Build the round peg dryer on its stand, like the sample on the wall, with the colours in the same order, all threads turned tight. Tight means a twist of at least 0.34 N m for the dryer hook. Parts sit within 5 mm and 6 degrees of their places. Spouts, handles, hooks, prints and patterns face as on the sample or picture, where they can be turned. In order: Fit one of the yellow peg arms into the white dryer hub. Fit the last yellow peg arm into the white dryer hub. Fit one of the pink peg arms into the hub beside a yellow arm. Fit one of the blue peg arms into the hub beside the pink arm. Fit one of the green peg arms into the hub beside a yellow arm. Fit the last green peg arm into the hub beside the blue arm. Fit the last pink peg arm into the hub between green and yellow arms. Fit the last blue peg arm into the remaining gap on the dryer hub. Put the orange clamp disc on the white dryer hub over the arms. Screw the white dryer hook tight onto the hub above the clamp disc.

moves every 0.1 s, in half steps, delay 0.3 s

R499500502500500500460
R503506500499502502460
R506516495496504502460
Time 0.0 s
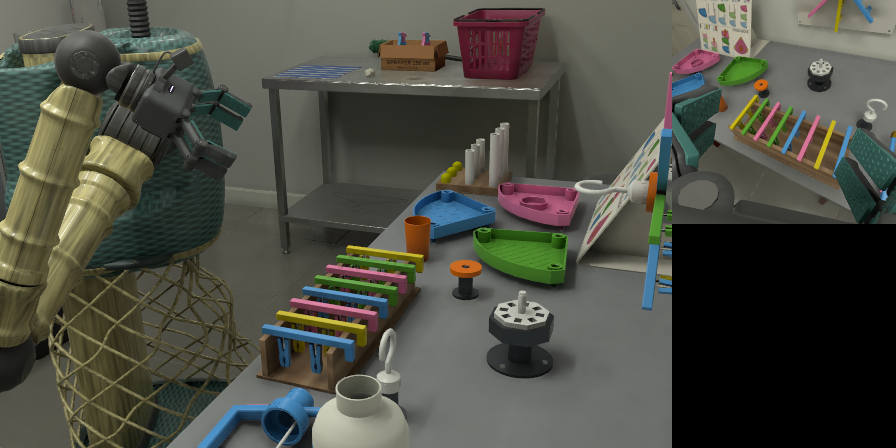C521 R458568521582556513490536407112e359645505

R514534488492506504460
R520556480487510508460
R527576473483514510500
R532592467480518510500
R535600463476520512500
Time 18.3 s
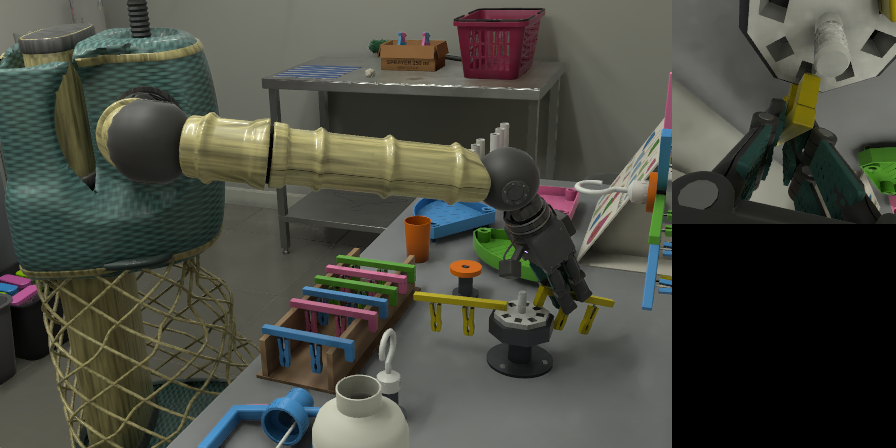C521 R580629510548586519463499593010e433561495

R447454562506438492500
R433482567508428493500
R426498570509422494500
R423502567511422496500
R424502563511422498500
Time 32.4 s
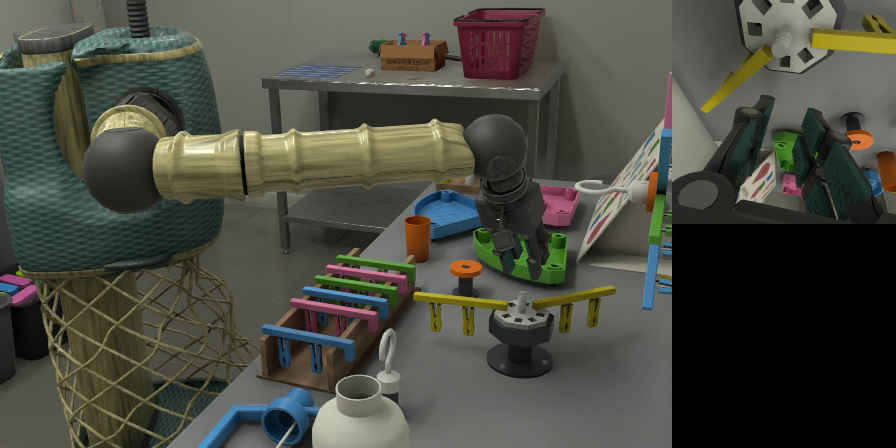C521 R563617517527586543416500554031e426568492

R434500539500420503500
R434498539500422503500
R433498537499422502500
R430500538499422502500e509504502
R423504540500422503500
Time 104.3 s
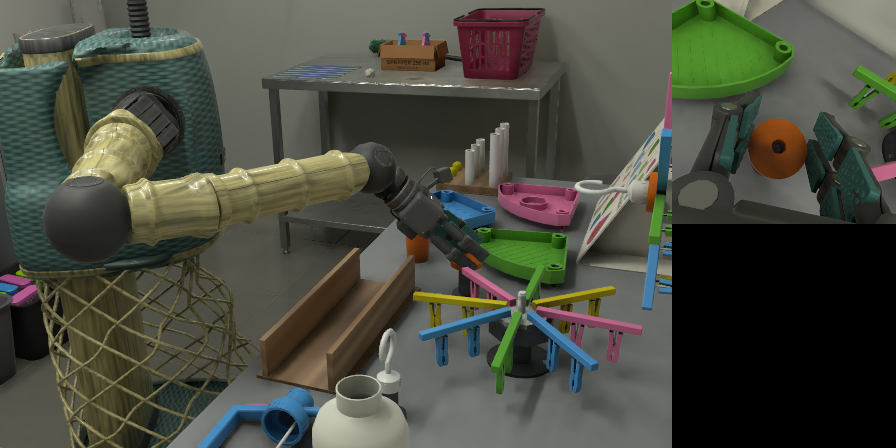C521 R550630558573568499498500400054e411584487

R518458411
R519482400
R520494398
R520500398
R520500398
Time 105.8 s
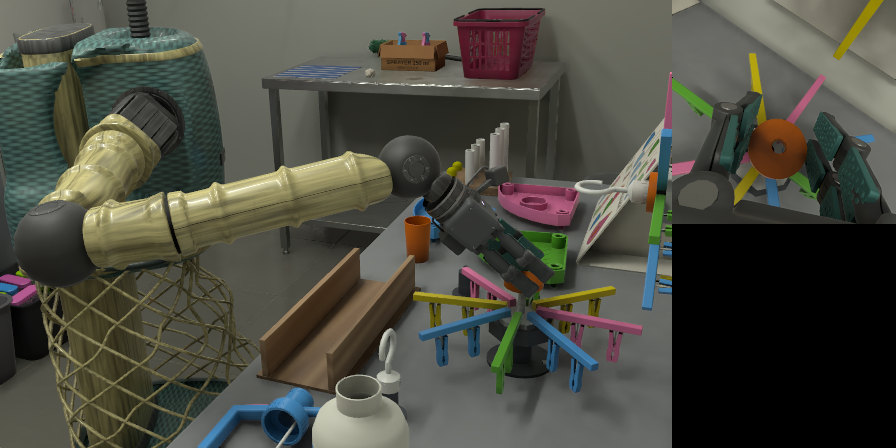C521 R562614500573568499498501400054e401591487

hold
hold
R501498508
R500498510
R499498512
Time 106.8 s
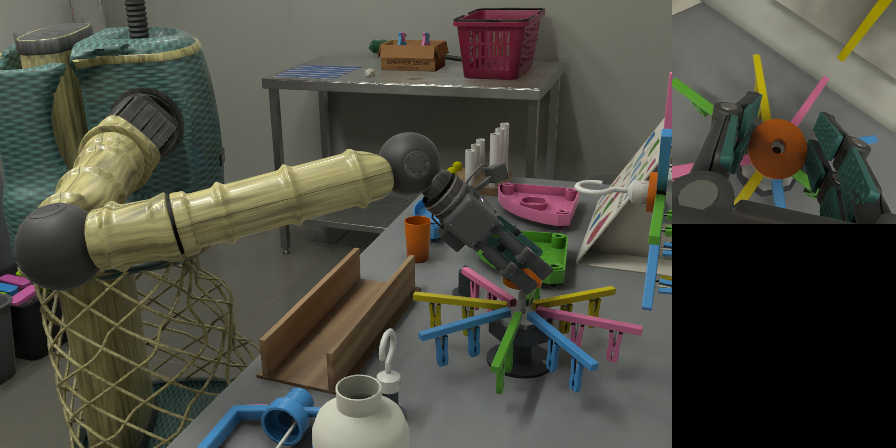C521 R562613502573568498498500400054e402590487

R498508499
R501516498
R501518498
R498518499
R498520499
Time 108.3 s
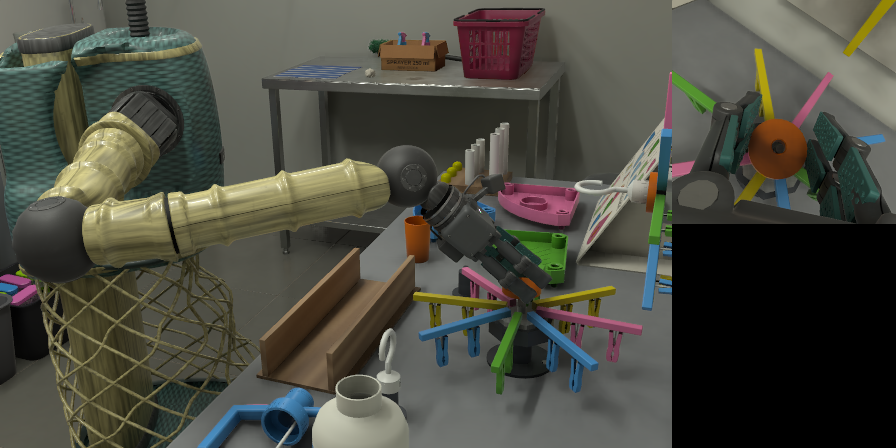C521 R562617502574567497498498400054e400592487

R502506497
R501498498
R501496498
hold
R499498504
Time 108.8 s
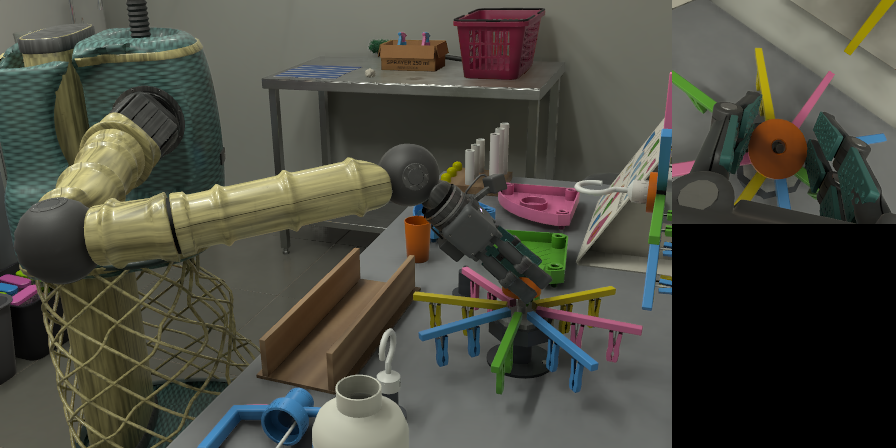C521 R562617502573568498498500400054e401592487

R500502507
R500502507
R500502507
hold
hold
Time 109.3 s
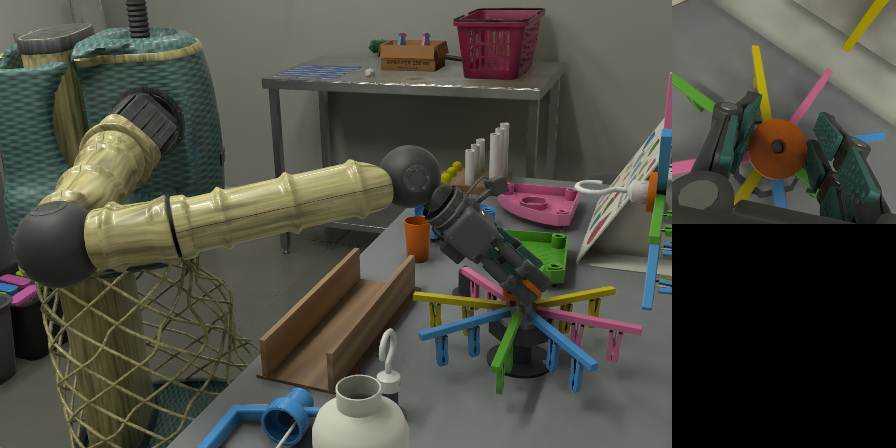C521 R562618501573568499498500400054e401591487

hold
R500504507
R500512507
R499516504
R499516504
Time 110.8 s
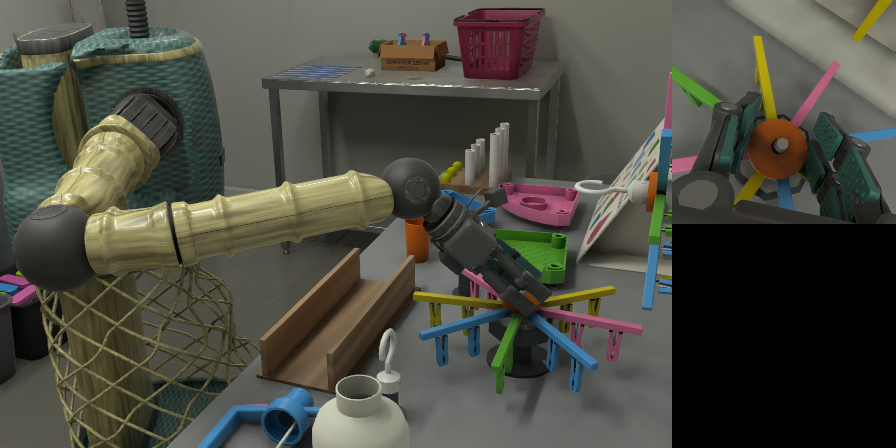C521 R562622502573568498498500400054e401591487

R498504499
hold
hold
hold
R500504500500500500512
hold
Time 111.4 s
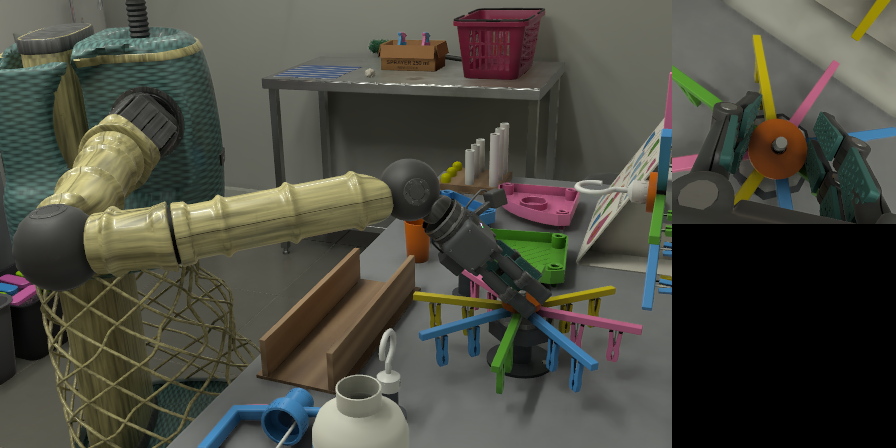C521 R562623501573568498498500400054e400592487

hold
hold
R498496499
R497488500
R496474502500498500488
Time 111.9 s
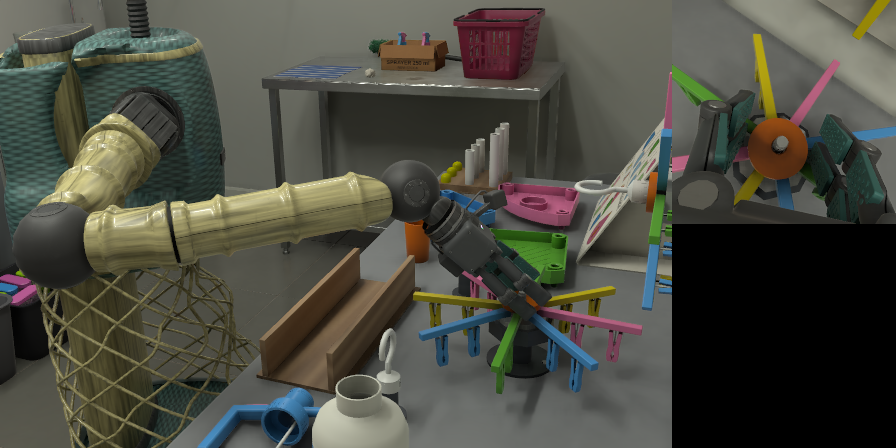C521 R562623501573568498498500400066e400592487

R494452505500494503500
R491442508500484507500
R495458516497464515500
R502484524495444521500
R508494526494434525500
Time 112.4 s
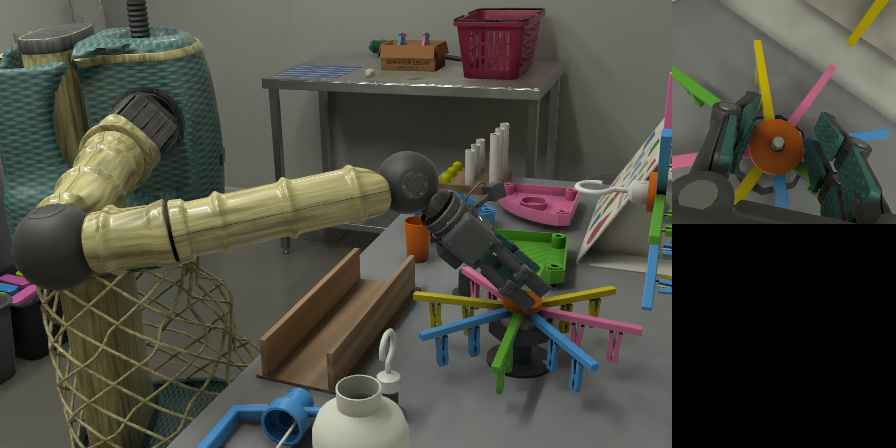C521 R561618501573569500500501400054e400592487

R507496528491430526500
R504494528488428523500e579442514
R504494528483428523500
R505496526480428520500
R507492525479428519500
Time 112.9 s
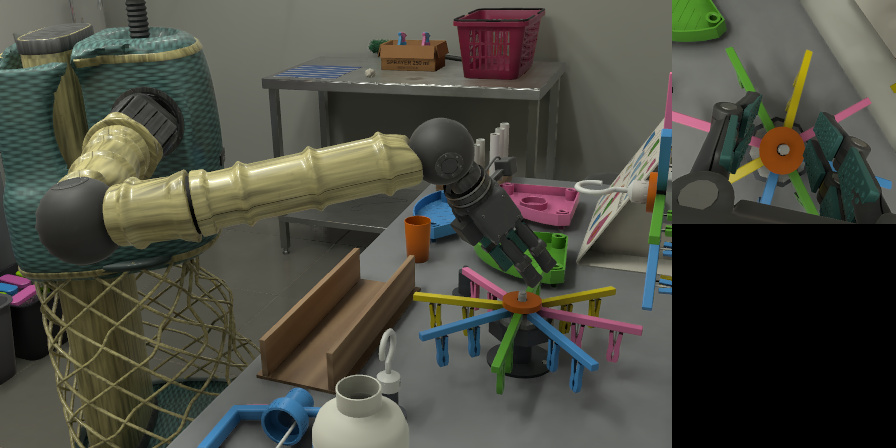C521 R561612505552581528547500412054e412581488

R505494526477428515500
R505494526474428511500
R505496524472428507500
R506494522472430504500
R507494520472430501500
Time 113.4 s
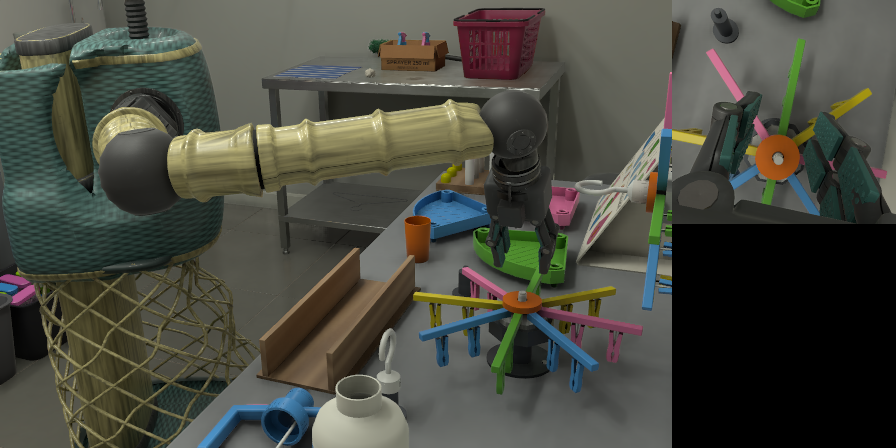C521 R563611511515592535592500461054e433565494

R509496519474430498500
R509498514476432495500
R507500510479440492500
R506502505485454494500
R504504498491470496500
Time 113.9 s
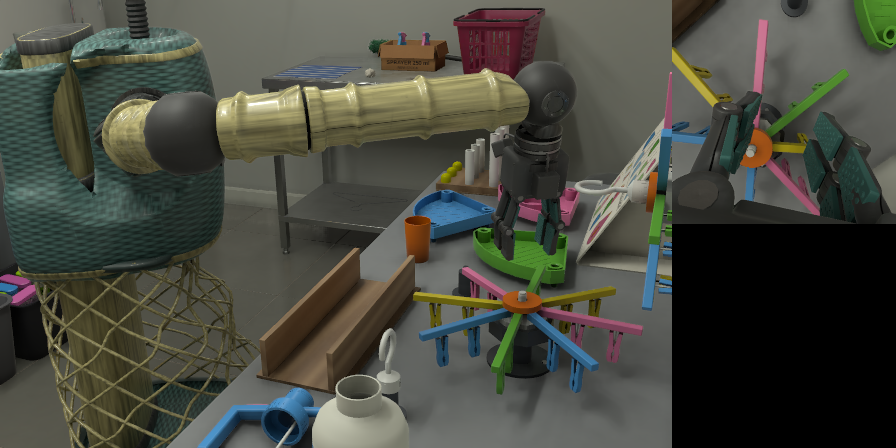C521 R565610517497599513596500526054e446557501

R500506493497486498500
hold
hold
R500496507498500499500
hold
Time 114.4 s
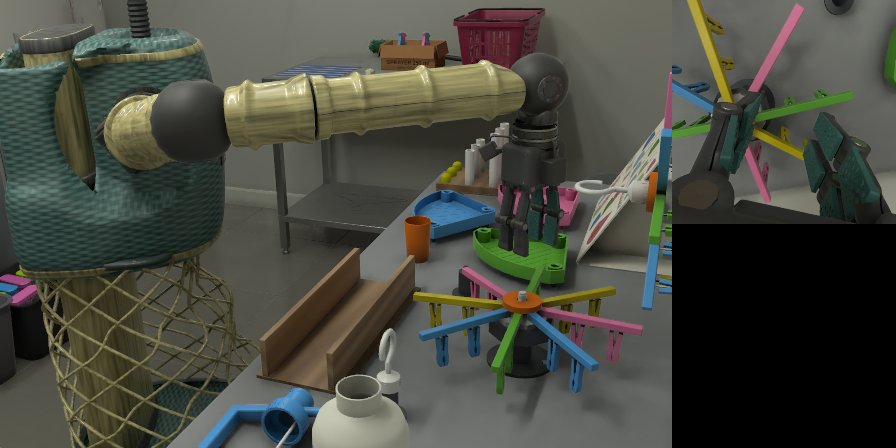C521 R566610519499600500580500559054e447556502

hold
B500500492
B500500476
R496500495 B500500459
R494502488 B500500446
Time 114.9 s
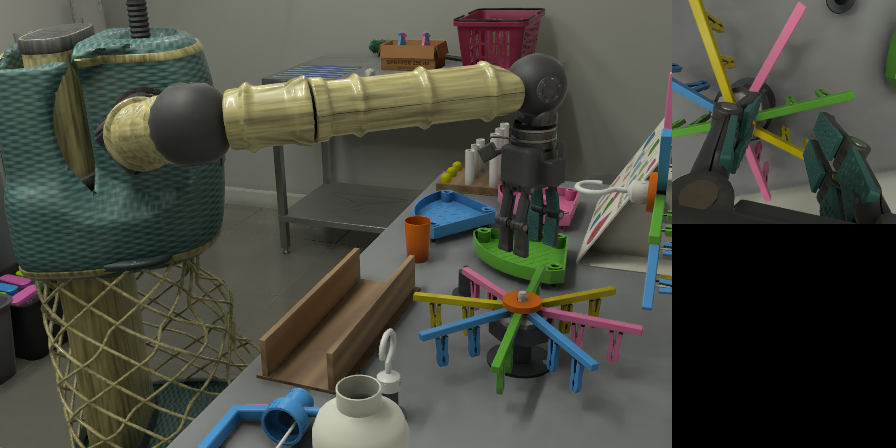C521 R566610519500600500580500560054e447556502

B500500437
R497498501 B500500436
B500500441
B500500450
R504494510 B500500465
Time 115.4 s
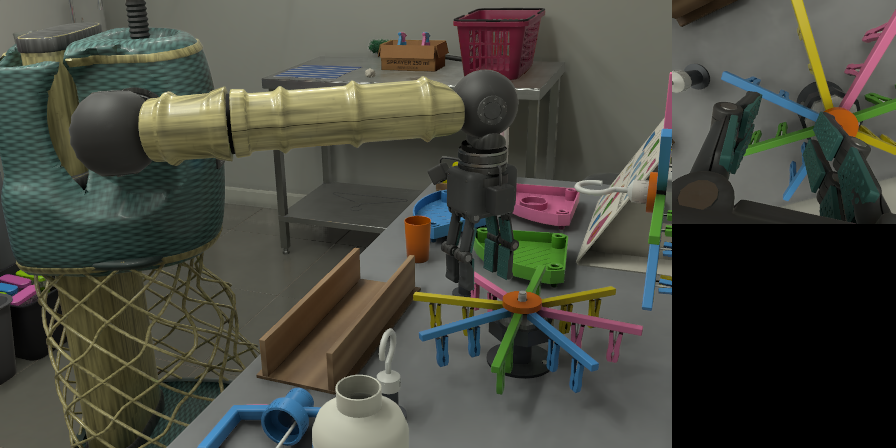C521 R539611490500600500589500546054e418557492

R506496513 B500500483
R508496513
R510496514
R506496513
hold
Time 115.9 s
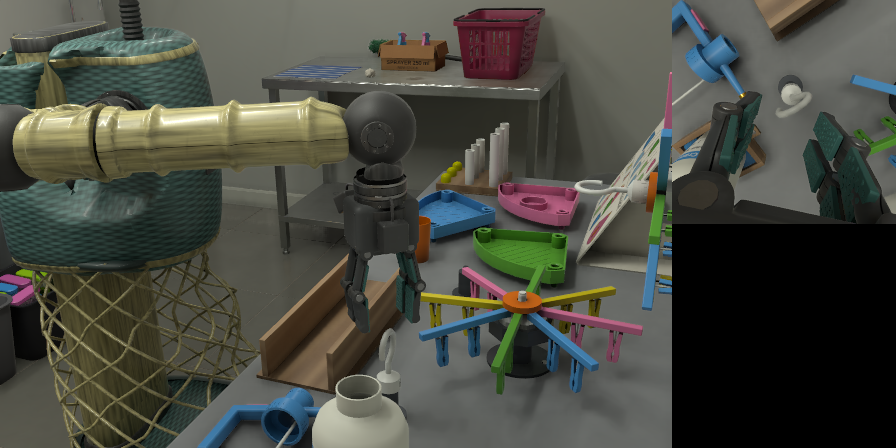C521 R508610466500600501595499532054e390556488

hold
hold
hold
hold
hold
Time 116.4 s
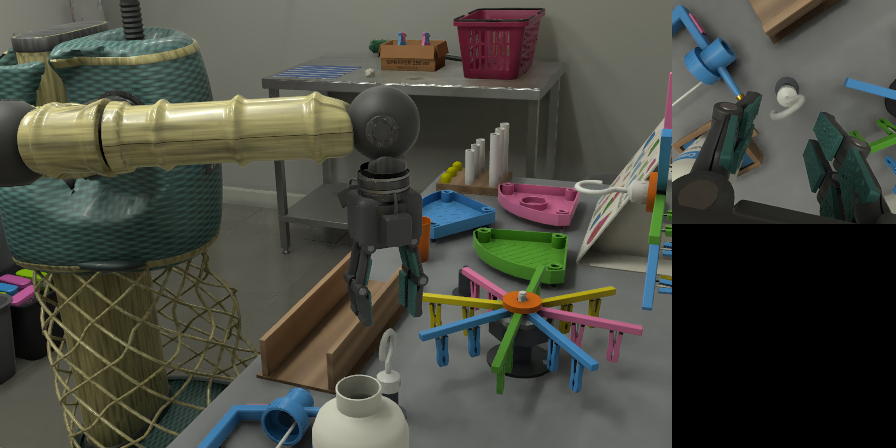C521 R510609469500600499595500532054e391555489

R496516492
R497524501
R499538510
R500554513500502500500
R501566511
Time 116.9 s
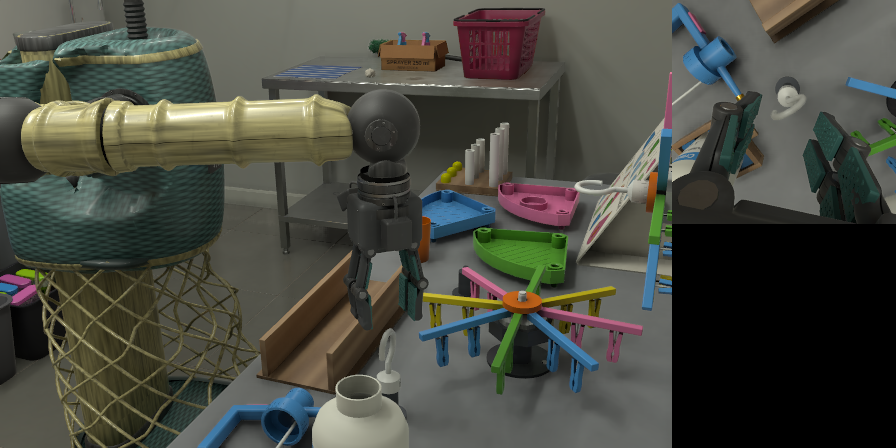C521 R510611468500600500595500532054e391556488

R503570505
R501566503
R497560501
R498544499501498498500
R497532497
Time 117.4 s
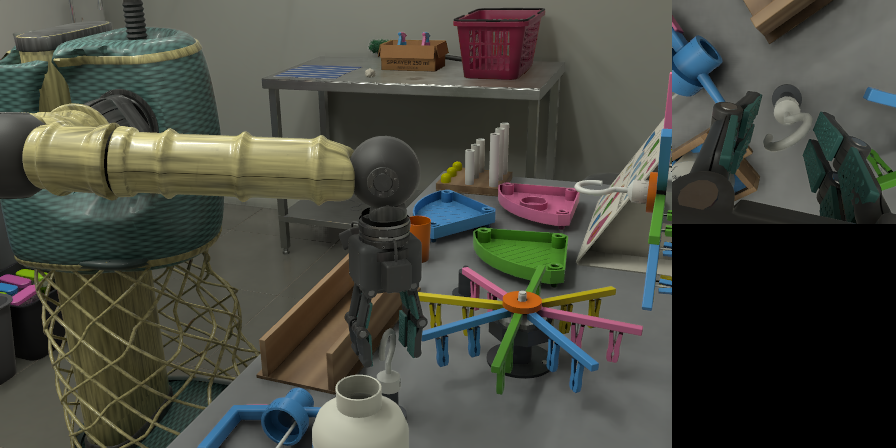C521 R510626469500600500595500531054e391560487

R499516497
hold
hold
R501496504500500500460
R501498504500500500460
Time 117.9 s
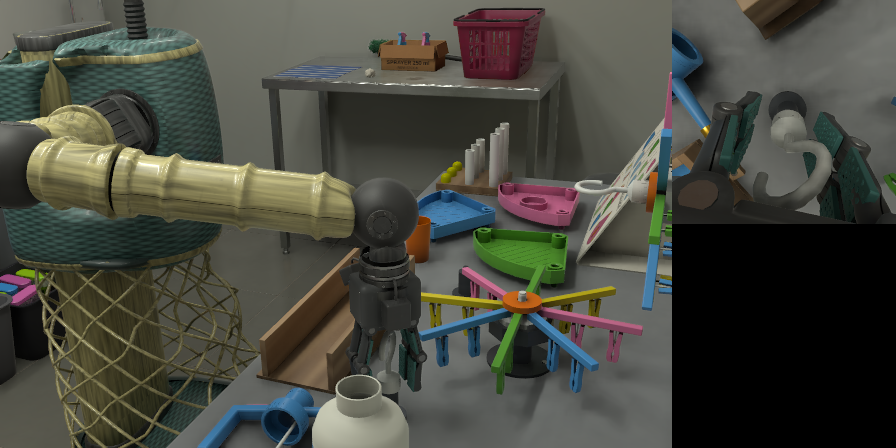C521 R509637469500600501595500531054e391564487

R501498503500500500460
R500500500500500500462
hold
R498500499
hold
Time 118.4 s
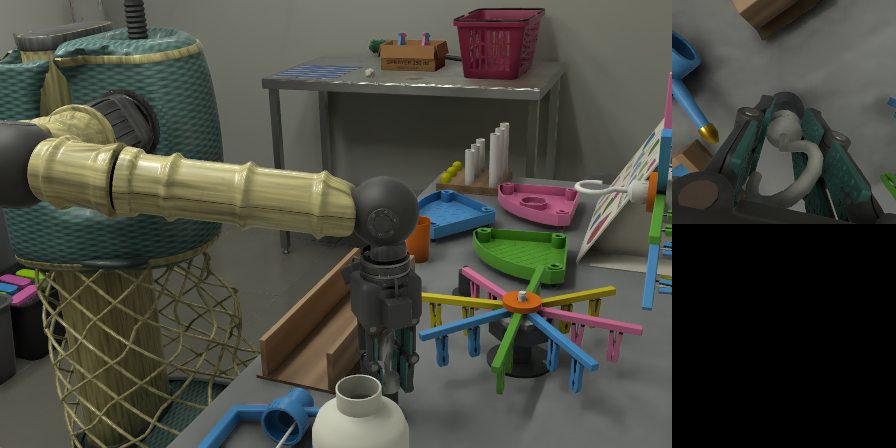C521 R510637470500600501595500532028e391564487

hold
R498490499
R498476499498496499500
R498450499498490499500
R499428502499484502500
R511412510499476502500
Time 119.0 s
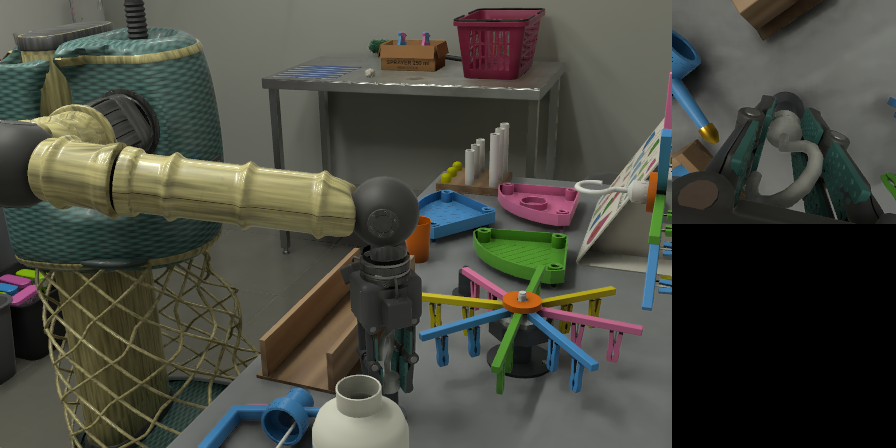C521 R510636469500600501595499532027e391564487

R527412520499470502500
R557438538500468500500
R582472552500466500500
R596494559499464502500
R598498560500464500500
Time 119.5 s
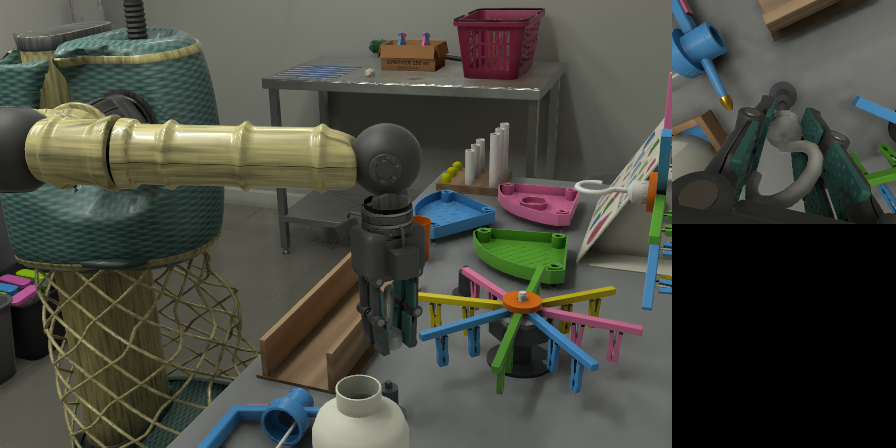C521 R512618471500600500588499548027e392558488

R594498559499464497500
R592500554499464497500
R591500556500464500500
R592496558500466500500
R582496552498470499500
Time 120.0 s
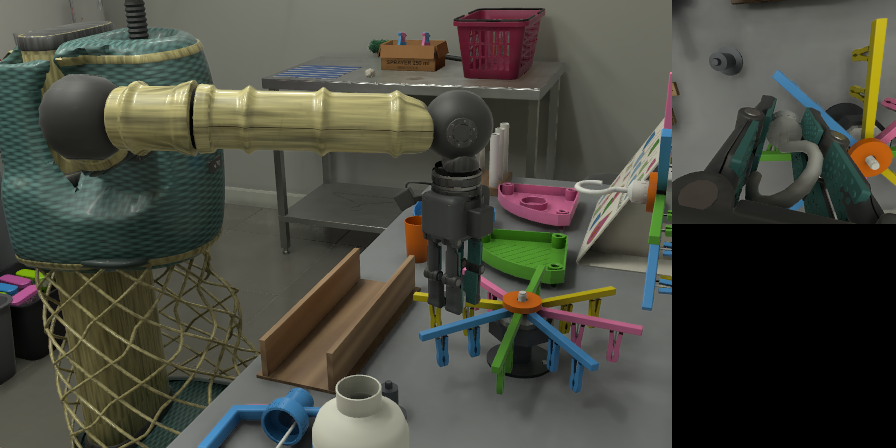C521 R536615486500600500567500574027e415551495

R566498543499476497500
R540506524501484498500
R518514510
hold
R499502502
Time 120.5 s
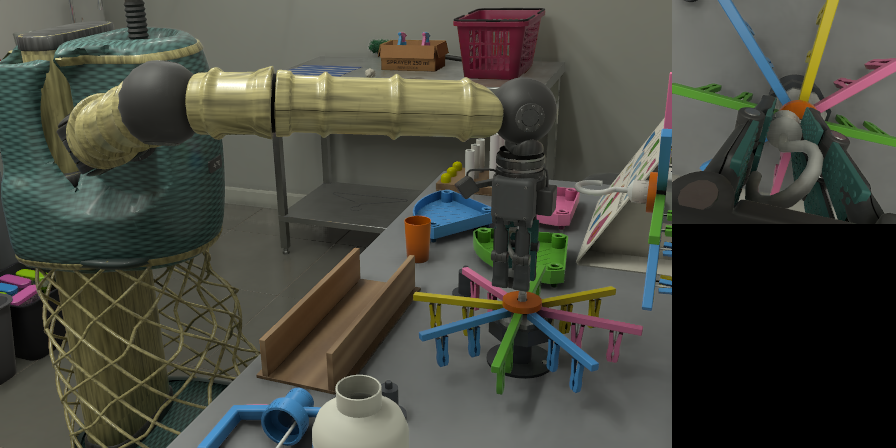C521 R558615500500600500543500590027e438550505

hold
R499498502
hold
hold
R500496500
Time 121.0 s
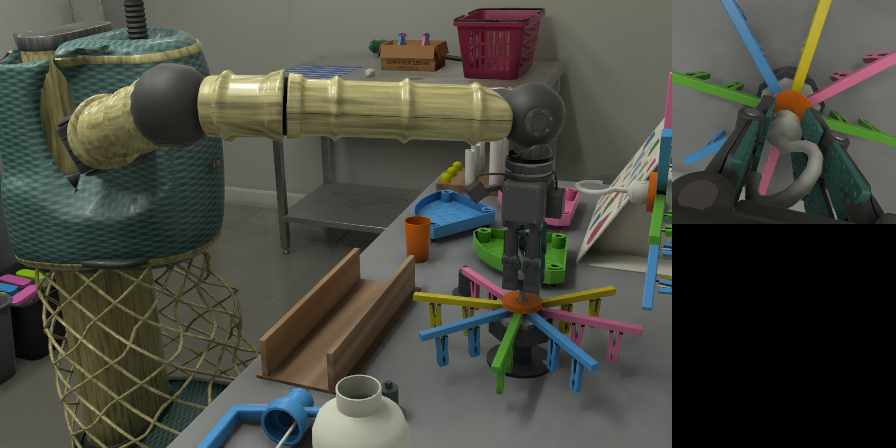C521 R561617501500600501540499592027e440551506

R498496499
hold
hold
hold
R503506509500490500500
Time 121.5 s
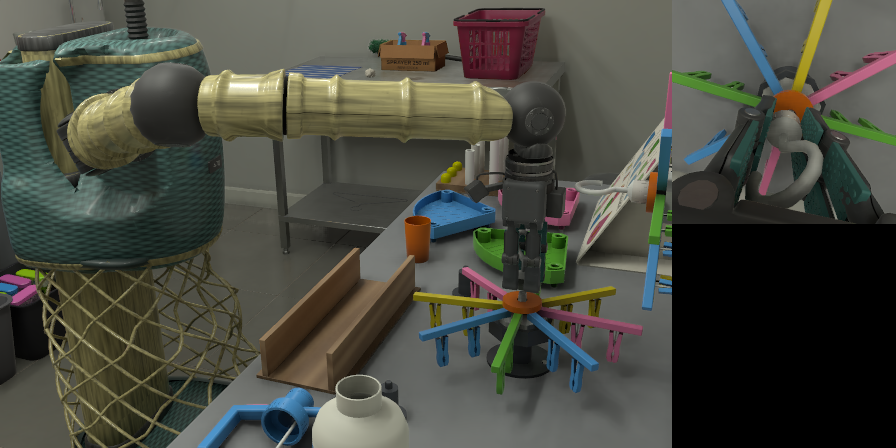C521 R561617501500600501540499592027e440551506

R504512514500480500500
R503514511500476500500
R501512504500478500500
R499510502500482500500
R499510502500488500500
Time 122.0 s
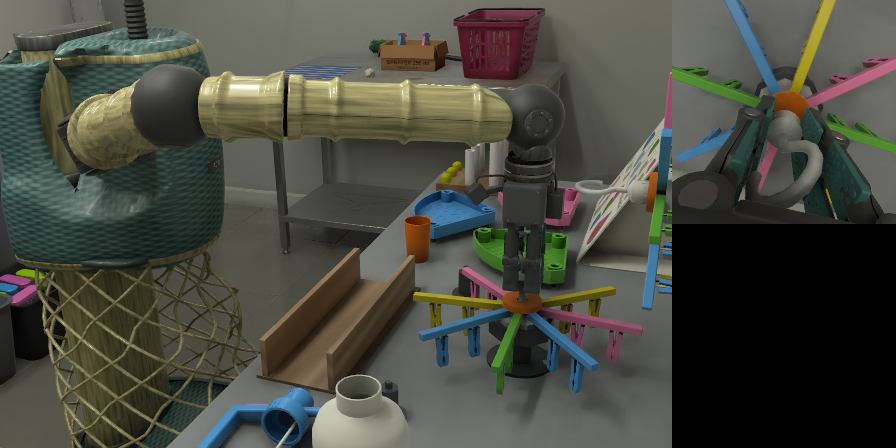C521 R561618502500600501533499594027e440552506

R499510502
R499510502500498500500
R499508502
R499506502
R501504503500500500500
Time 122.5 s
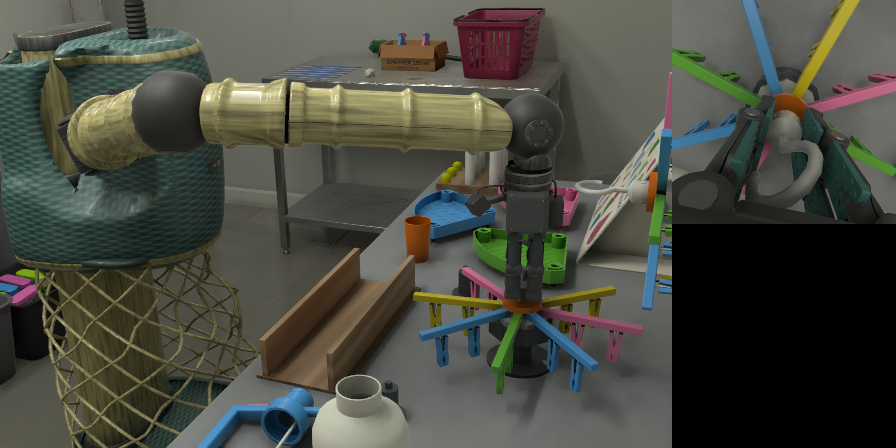C521 R561621502500600501520499598027e440554505

hold
hold
R499502502500516500500
R499500502500534500500
R499500502503550499500
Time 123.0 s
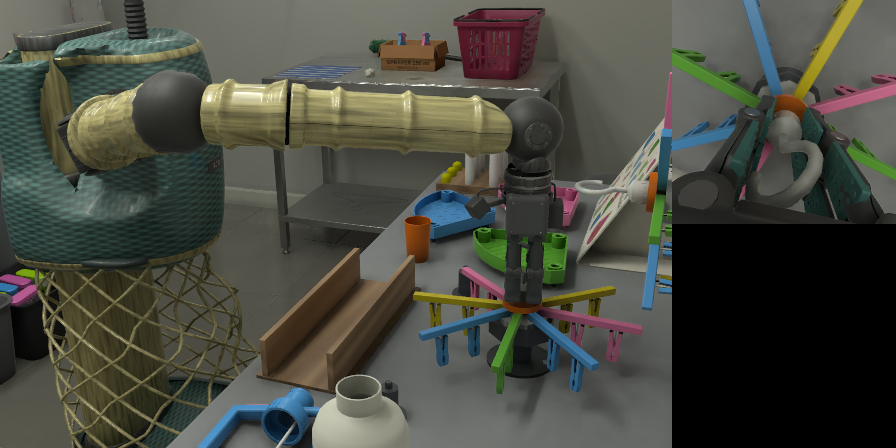C521 R561622502500600500520500598027e440554505

R499500502501562498500
R499500502501580498500
R501500503501594498500
R501500503501602498500
R501500503501604498500
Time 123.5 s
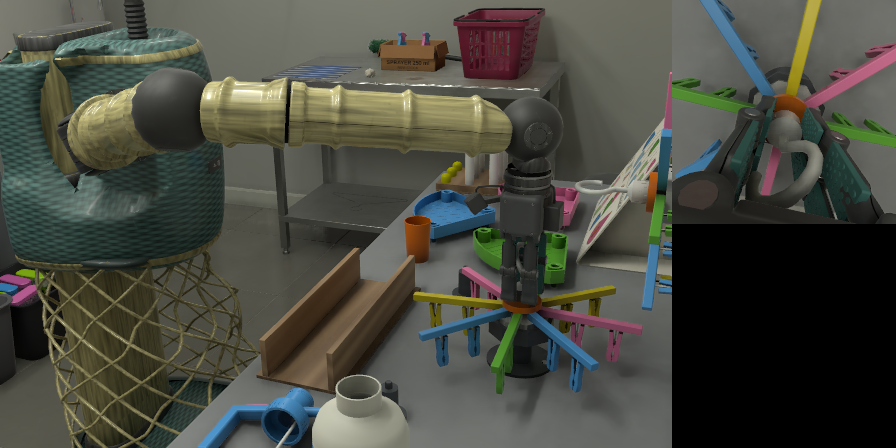C521 R561622502500600500552500586027e440553506

R501500503499604497500
R500500500499602497500
R500500500499604496500
R500500500499604497500
R502500501499604497500
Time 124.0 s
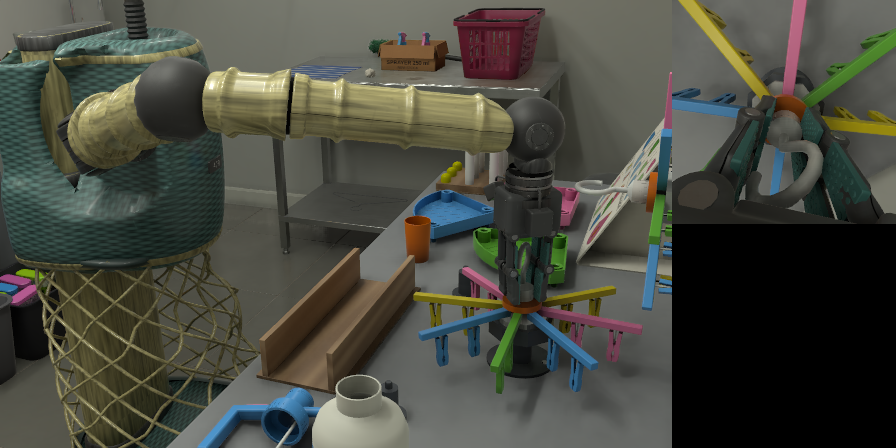C521 R561622502499600501599501510027e441549508

R502500501497604497500
R502500501497604497500
R500500500497604497500
R500500500498604499500
R500500500498606499500
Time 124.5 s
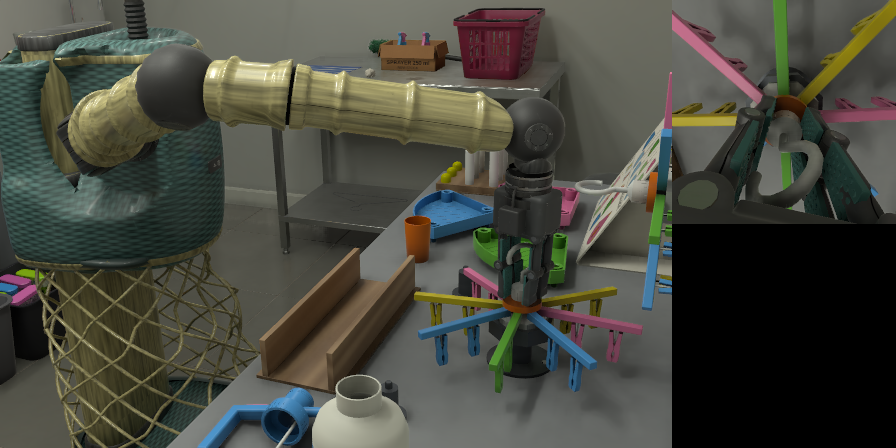C521 R561622503499600501565501424027e442545509

R500500500496608499500
R500500500496608499500
R500500500498610499500
R500500500497610501500
R500500500497608501500e511468525
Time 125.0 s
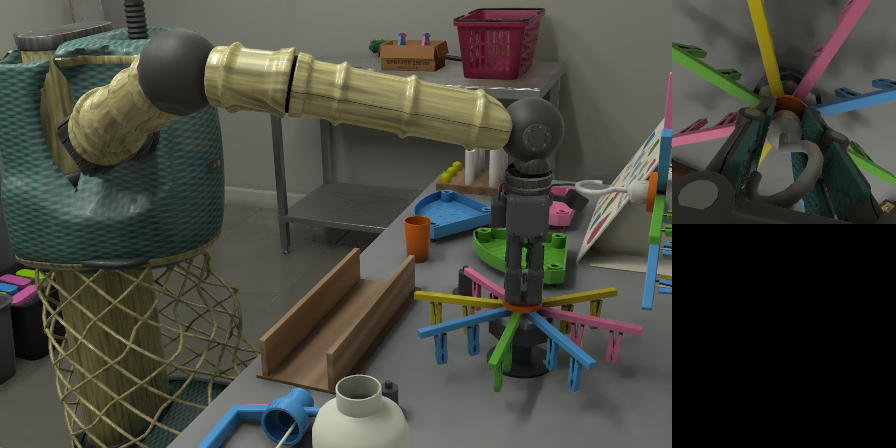C521 R561622503500600502472502404027e443540512

R499498502497608501500
R499498502497610501500
R497498501497608501500
R497498501499608502500
R497498501500610500500
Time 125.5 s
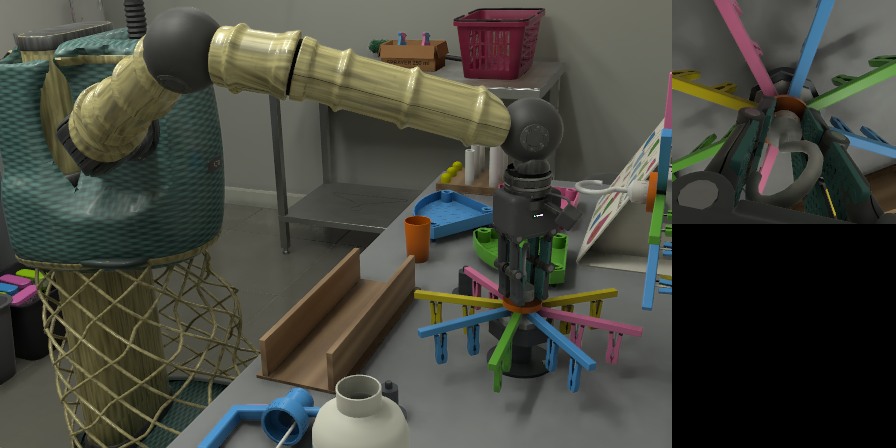C521 R561622502501600501404501473027e444534517

R497498501499610502500e520470536
R499498502499608502500
R499496502499600502500
R499496502499584502500
R497496501500560500500
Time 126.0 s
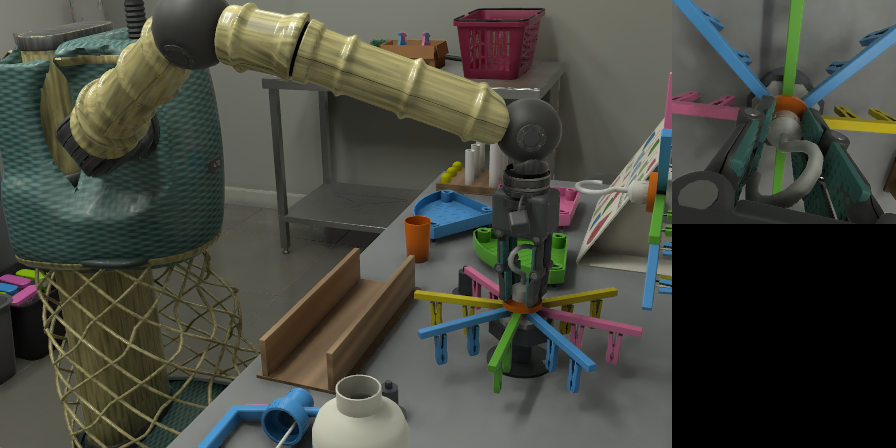C521 R561623502501600501426500567027e447526523

R499496502500530500500
hold
R499496502
hold
R499496502500498500532
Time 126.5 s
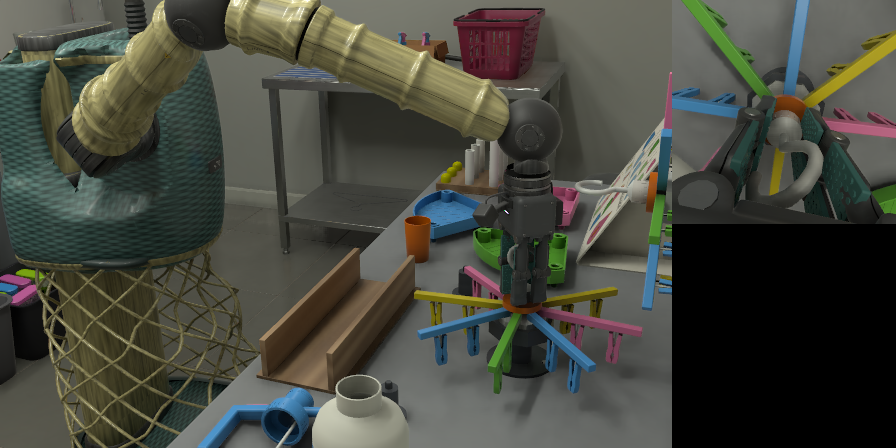C521 R561623502501600500482500598027e450522529

hold
hold
hold
R499500502500488500500
R499500502499464502500
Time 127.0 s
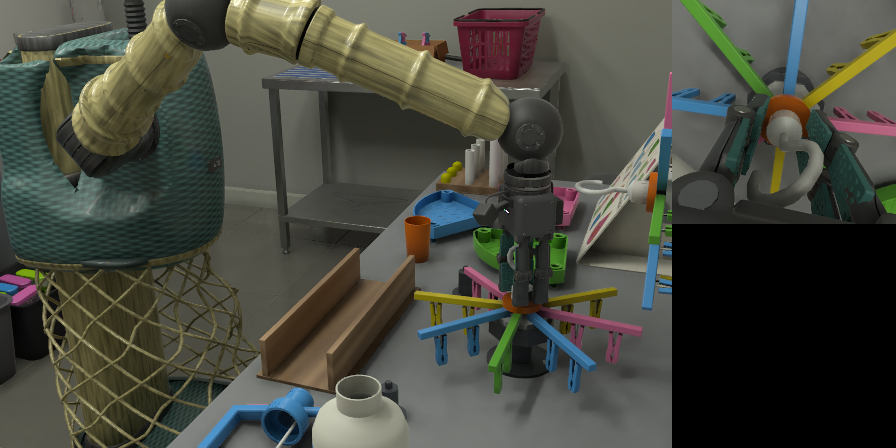C521 R561623502501600500482500598051e450522529

R499500502499434502500
R500500500501410503500
R500500500502396501500
R500500500500392500500
R499498502500392500500
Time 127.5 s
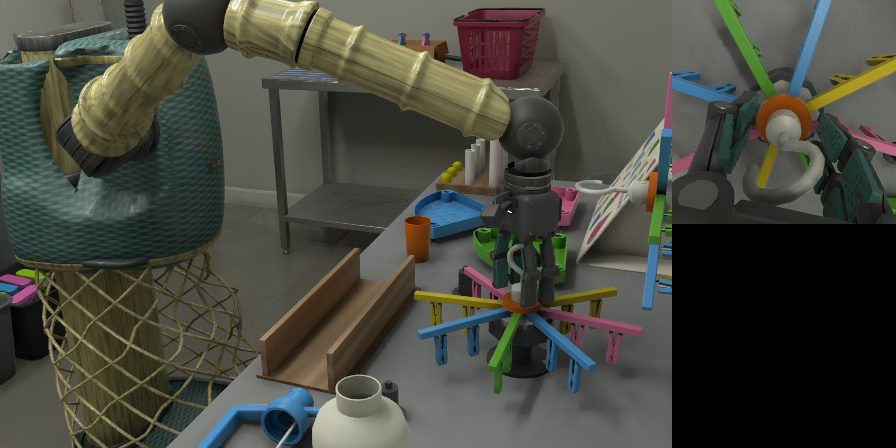C521 R561622503500600500457500590059e449524527

R499500504499392502500
R499500502499392502500
R500500500500392500500e492522480
R500500500502392501500
R499498502501392503500
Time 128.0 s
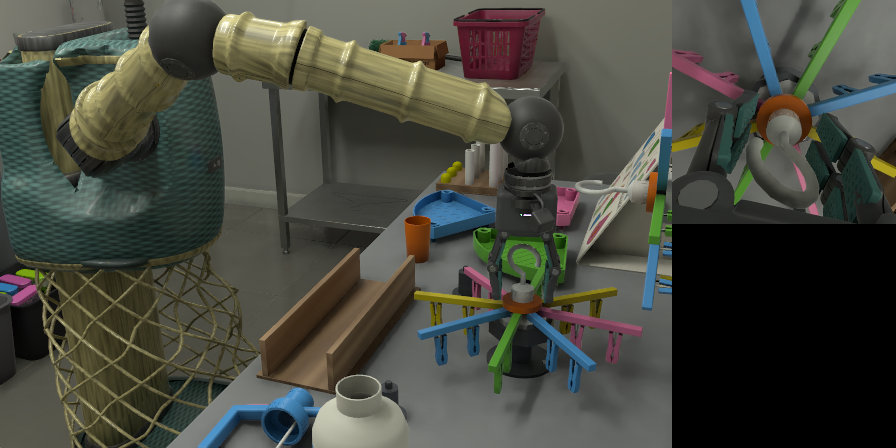C521 R561622503500600500401500513059e446531519

R499498502499390502500
R501500503500390500500
R499500502500392500500
R500498500500396500500
R499500502499396502500
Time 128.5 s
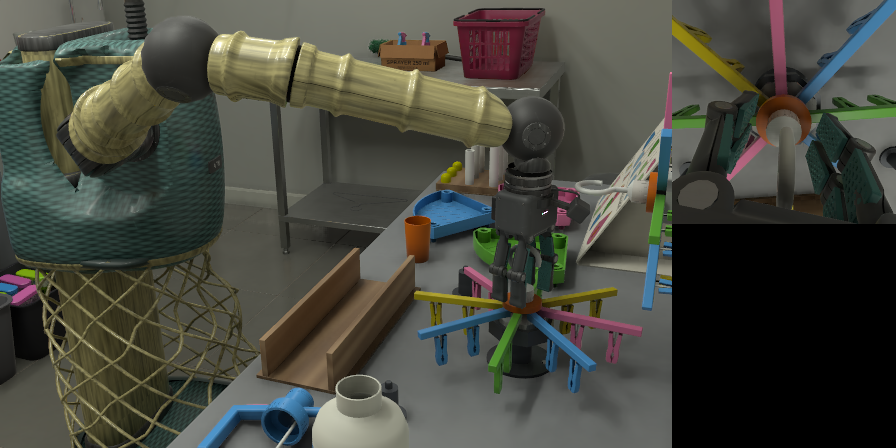C521 R561622502500600500437500422059e443538514

R499500502499396502500
R501498503501396503500
R500498500501396503500
R499500502499398502500
R499498502500398500500
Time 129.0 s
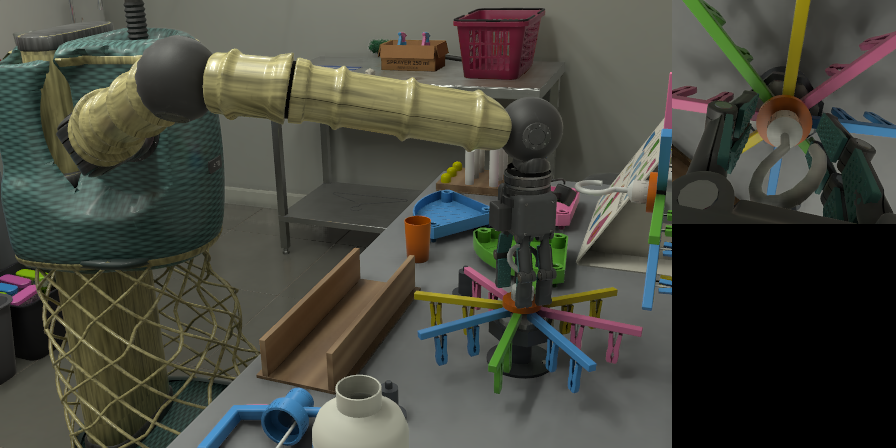C521 R561622503500600500530500405059e442544510

R499498502500396500500
R500500500499396502500
R501500503499396502500
R501498503501398503500
R499498502501396503500
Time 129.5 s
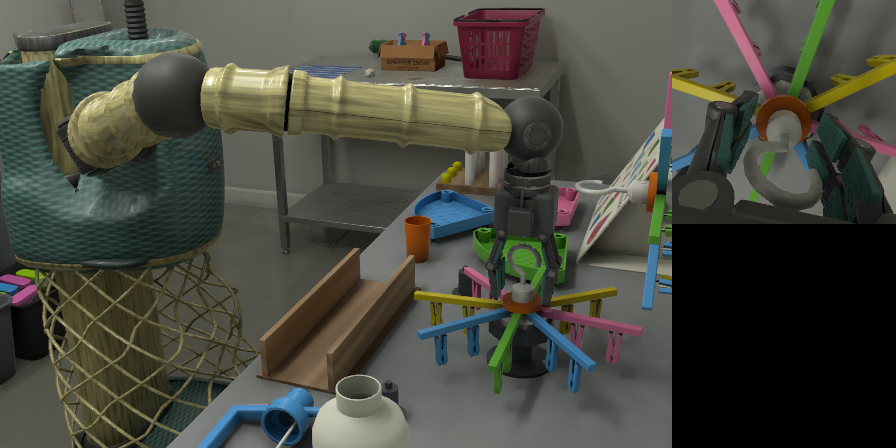C521 R561622502501600500596500470059e441549507

R499498502500396500500
R499500502500396500500
R499498502499408502500
R500498500499424502500
R500498500500452500500
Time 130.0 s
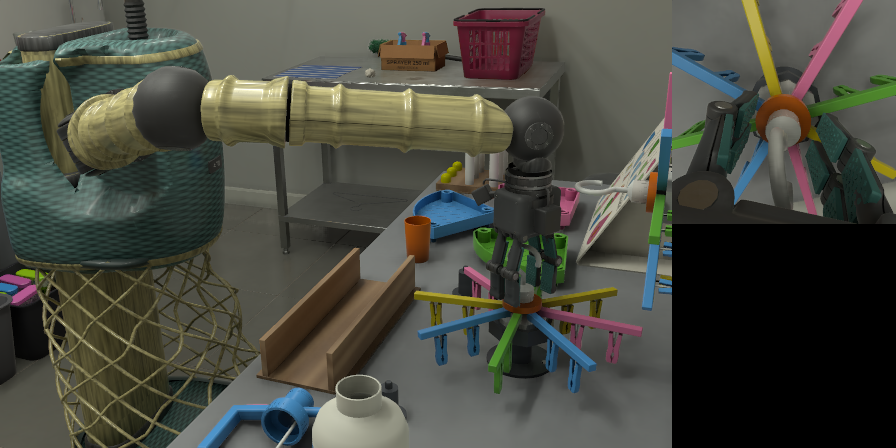C521 R561622502500600501578499562059e440553506

R499500502500480500500
hold
R501498503
R499498502500502500460
R499498502500500500460
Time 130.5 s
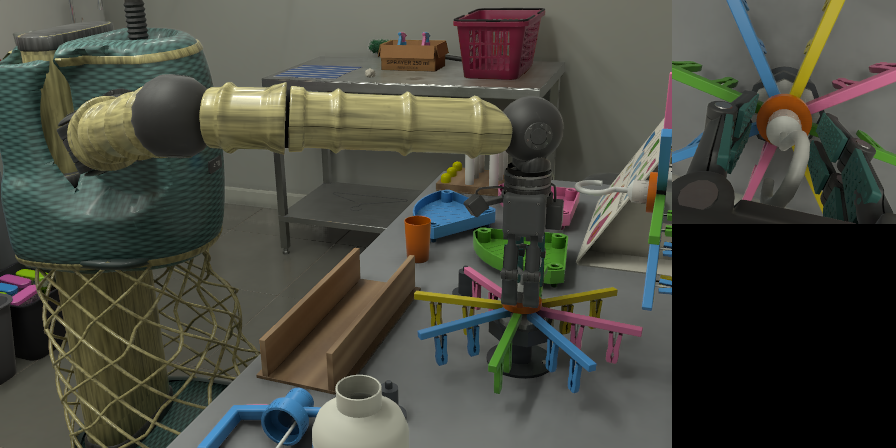C521 R561622502500600501532499595059e440555505

R500498500500500500460
R500498500500500500469
hold
hold
R499500502500508500500
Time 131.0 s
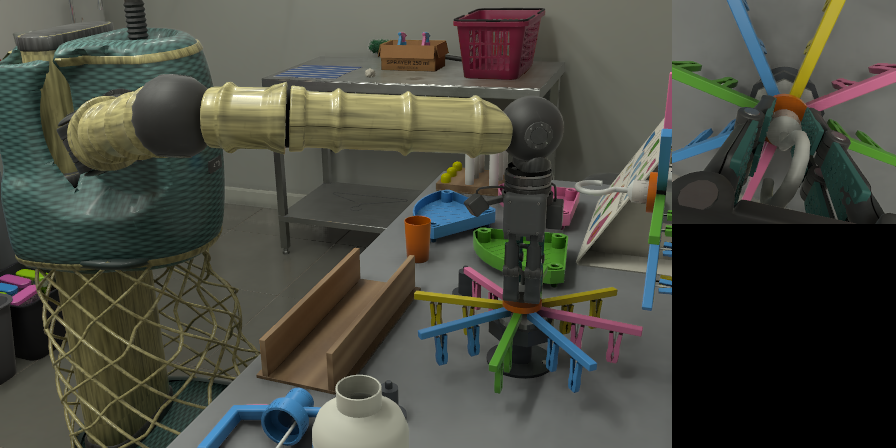C521 R561622502500600501532499595028e440555505

R499500502500532500500
R499500502498558499500
R499500502498582499500
R499500502501598498500
R501500503501604498500
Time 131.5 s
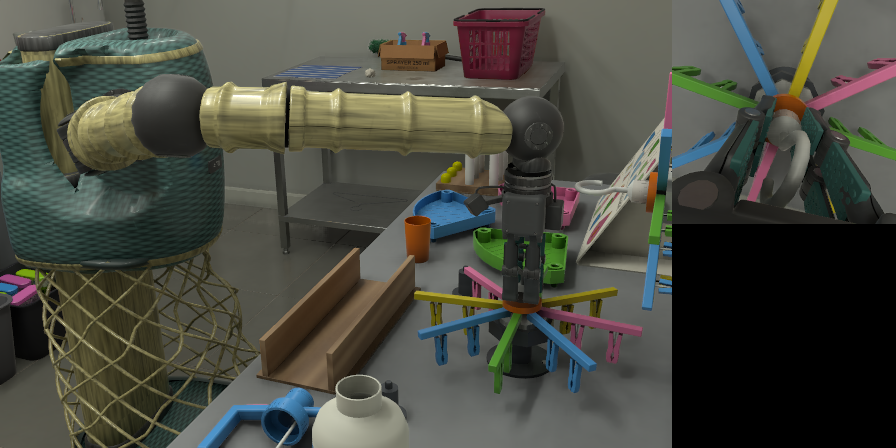C521 R561622502500600501541499591027e440555505

R501500503498606499500
R501500503498606499500
R499500502499606497500
R499500502499606497500e499476508
R500500500499604497500
